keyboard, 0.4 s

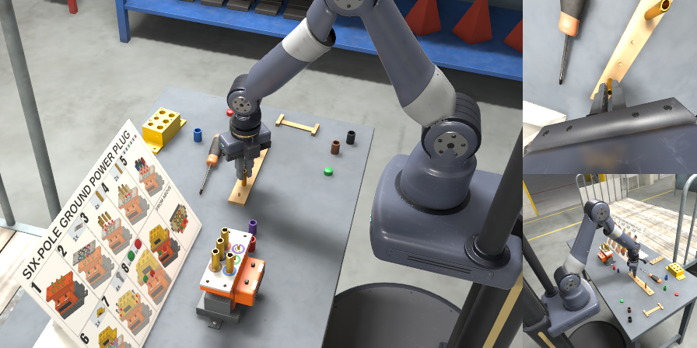R 3 1025 1121, 1 100 0, 87 -1 49, 11. Base. Camera 1893, 3 68 74, 100 -4 0

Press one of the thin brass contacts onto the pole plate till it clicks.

> d2 r32 s5 x5
